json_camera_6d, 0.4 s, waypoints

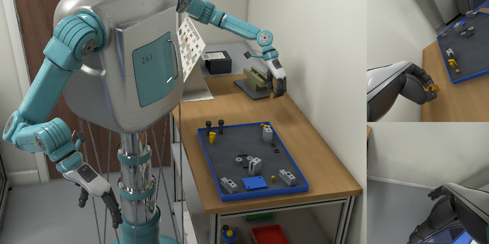R -206 222 1169, 1 85 52, 84 28 -47, 96, tips 15 -12 123, 21 106 124, 4 106 125. L 370 -118 1928, 1 85 52, -52 -44 73, 14, tips 15 -31 124, 24 -60 125, 6 -60 126. Base. Camera 1888, -1 -85 -52
{"right": {"position": [-0.206, 0.222, 1.169], "rotation": [0.546, -0.440, 0.713, 0.838, 0.276, -0.471], "gripper": 0.096, "thumb": [0.015, -0.012, 0.123], "index": [0.021, 0.106, 0.124], "middle": [0.004, 0.106, 0.125]}, "left": {"position": [0.370, -0.118, 1.928], "rotation": [-0.852, 0.276, -0.445, -0.523, -0.439, 0.730], "gripper": 0.014, "thumb": [0.015, -0.031, 0.124], "index": [0.024, -0.060, 0.125], "middle": [0.006, -0.060, 0.126]}, "base": [0.000, 0.000, 0.000]}

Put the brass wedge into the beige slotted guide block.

{"right": {"position": [-0.206, 0.222, 1.169], "rotation": [0.546, -0.440, 0.713, 0.838, 0.277, -0.471], "gripper": 0.096, "thumb": [0.015, -0.012, 0.123], "index": [0.021, 0.106, 0.124], "middle": [0.004, 0.106, 0.125]}, "left": {"position": [0.383, -0.180, 2.016], "rotation": [-0.434, 0.468, -0.770, -0.901, -0.221, 0.373], "gripper": 0.000, "thumb": [0.016, -0.042, 0.121], "index": [0.023, -0.055, 0.124], "middle": [0.006, -0.055, 0.123]}, "base": [0.000, 0.000, 0.000]}
